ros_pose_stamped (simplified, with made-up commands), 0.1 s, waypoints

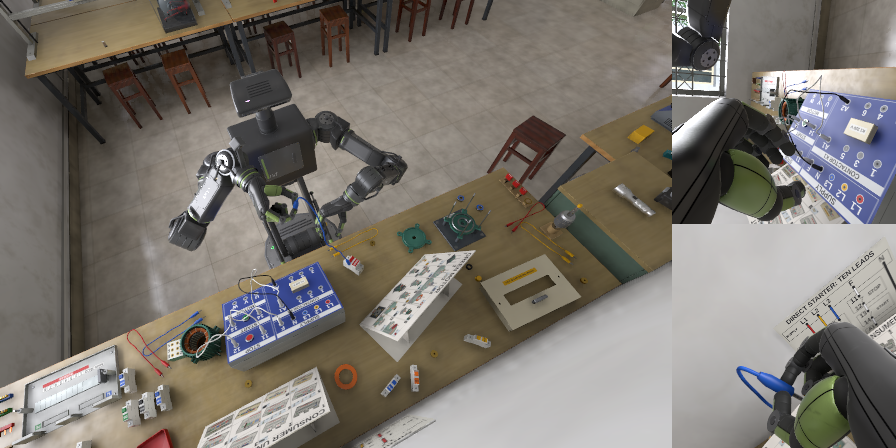R 513 -64 1404, 55 80 -23, 83 -56 0, 0, tips 18 36 106, 19 56 107, 6 45 63, -10 43 56, -22 42 51. L 472 25 1147, 47 -35 -81, 59 81 -1, 26, tips 15 -26 125, 21 -67 125, 4 -67 125, -13 -67 122, -28 -69 109. Base. Camera 929 -145 2018, -47 20 -86, 45 89 -4
right_pose: {position: {x: 0.5128, y: -0.0641, z: 1.4035}, orientation: {x: -0.695, y: -0.366, z: -0.547, w: 0.290}}
right_gripper: {position: 0.0000}
right_thumb: {thumb_x: 0.0179, thumb_y: 0.0357, thumb_z: 0.1060}
right_index: {index_x: 0.0187, index_y: 0.0560, index_z: 0.1074}
right_middle: {middle_x: 0.0064, middle_y: 0.0447, middle_z: 0.0631}
right_ring: {ring_x: -0.0099, ring_y: 0.0426, ring_z: 0.0560}
right_little: {little_x: -0.0216, little_y: 0.0417, little_z: 0.0512}
left_pose: {position: {x: 0.4719, y: 0.0254, z: 1.1474}, orientation: {x: 0.294, y: 0.905, z: -0.099, w: 0.290}}
left_gripper: {position: 0.0256}
left_thumb: {thumb_x: 0.0150, thumb_y: -0.0264, thumb_z: 0.1246}
left_index: {index_x: 0.0214, index_y: -0.0672, index_z: 0.1254}
left_middle: {middle_x: 0.0039, middle_y: -0.0669, middle_z: 0.1251}
left_ring: {ring_x: -0.0126, ring_y: -0.0671, ring_z: 0.1218}
left_little: {little_x: -0.0275, little_y: -0.0690, little_z: 0.1092}
base: {forward: 0.0000, left: 0.0000, turn_left: 0.000}

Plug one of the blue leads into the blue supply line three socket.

right_pose: {position: {x: 0.5129, y: -0.0632, z: 1.4030}, orientation: {x: -0.694, y: -0.368, z: -0.548, w: 0.287}}
right_thumb: {thumb_x: 0.0187, thumb_y: 0.0456, thumb_z: 0.1006}
right_index: {index_x: 0.0206, index_y: 0.0462, index_z: 0.1019}
right_middle: {middle_x: 0.0063, middle_y: 0.0437, middle_z: 0.0644}
right_ring: {ring_x: -0.0101, ring_y: 0.0422, ring_z: 0.0563}
right_little: {little_x: -0.0210, little_y: 0.0410, little_z: 0.0519}
left_pose: {position: {x: 0.4729, y: 0.0260, z: 1.1475}, orientation: {x: 0.294, y: 0.905, z: -0.100, w: 0.290}}
left_gripper: {position: 0.0258}
left_thumb: {thumb_x: 0.0149, thumb_y: -0.0258, thumb_z: 0.1248}
left_index: {index_x: 0.0205, index_y: -0.0679, index_z: 0.1254}
left_middle: {middle_x: 0.0042, middle_y: -0.0663, middle_z: 0.1253}
left_little: {little_x: -0.0277, little_y: -0.0683, little_z: 0.1091}
